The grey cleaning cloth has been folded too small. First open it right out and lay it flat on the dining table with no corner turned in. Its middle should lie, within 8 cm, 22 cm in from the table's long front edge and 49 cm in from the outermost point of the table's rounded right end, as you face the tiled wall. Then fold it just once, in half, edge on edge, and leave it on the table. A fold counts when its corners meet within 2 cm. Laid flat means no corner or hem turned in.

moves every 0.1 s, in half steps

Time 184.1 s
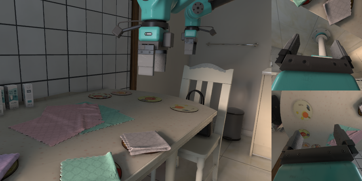C512 R567507506501600500461500408094 L510517384500600500540500591094

hold
R497502495500496500500 L499502498500502500500
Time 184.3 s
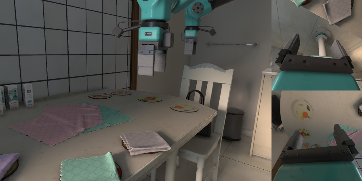C512 R567507506501600500461500408094 L510517384500600500541500591094

R490506490500492500496 L496504498500504500496
R481512479500482500500 L491506497500506500500
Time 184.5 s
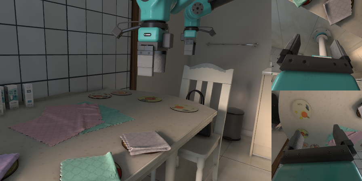C512 R566508504501600500465500406090 L510517383500600500542500591090

R471518469500472500496 L487510495500510500496
R463522460501466502500 L484514491500512500500
